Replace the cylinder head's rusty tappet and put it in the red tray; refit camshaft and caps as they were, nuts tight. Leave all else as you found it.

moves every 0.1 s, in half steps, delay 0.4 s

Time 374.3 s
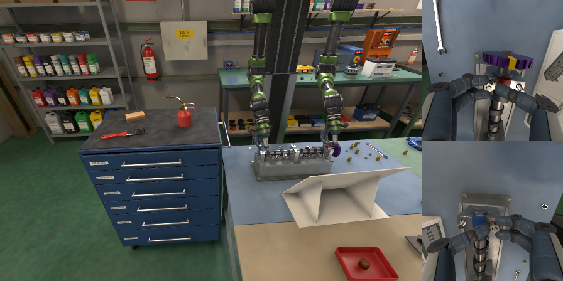C533 R563660477500600500472500596009t500487629i512513631m488512630e569586578 L655660481500600501513501401008t500513629i512486631m488490630e677586580

R502498505501356498500m500499500 L503498504501354498500i500501500
R499498506501356498500 L503498504501352498500
R501498507503356499500t500505500i500495500m500495500 L502500505503352499500t500495500i500505500m500505500
R501502507502356501500t500505500 L501502507503352499500m500505500
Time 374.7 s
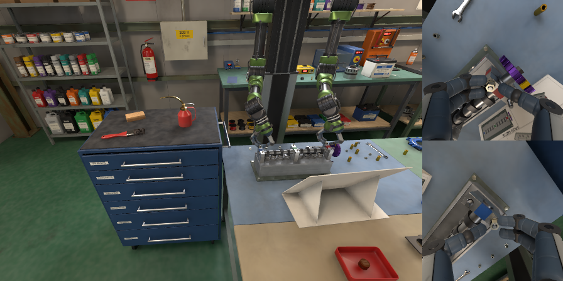C533 R563659478499600500421499562017t500482629i512516630m488517630e567586571 L656659482499600501570501428018t500517630i512483630m488482631e674585573

R501502507504378502500t500505500m500495500 L501502507504376500500t500495500i500505500m500505500
R502502505504426500500t500505500i500501500m500495500 Lt500495500i500505500m500505500
R502500505504472500500t500505500m500500501 L501500503503472499500t500500499i500499500m500505500
R502500505502500501500t500505500m500501500 L501498503502498501500i500499500m500505500
